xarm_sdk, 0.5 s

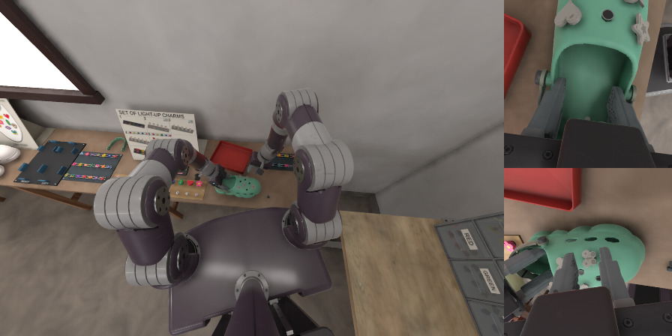R 404 -110 127, 6 40 -92, -30 -87 -40, 27. L 389 31 68, -13 -40 -91, -95 31 0, 50. Base. Head -13 61. Camera 7 -15 886, 47 -11 -87, -23 -97 0
right.set_servo_cartesian([403.8, -110.3, 126.7, -156.5, 3.7, -17.6])
right.set_gripper_position(246)
left.set_servo_cartesian([388.5, 30.9, 67.6, -179.9, -24.9, -107.8])
left.set_gripper_position(453)
base.move(0.0, 0.0, 0.0)
head.move(-13.0, 60.9)

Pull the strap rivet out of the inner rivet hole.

right.set_servo_cartesian([440.4, -23.1, 102.2, -152.0, -0.2, -18.2])
left.set_servo_cartesian([388.6, 31.2, 67.7, -179.9, -25.0, -107.8])
left.set_gripper_position(461)
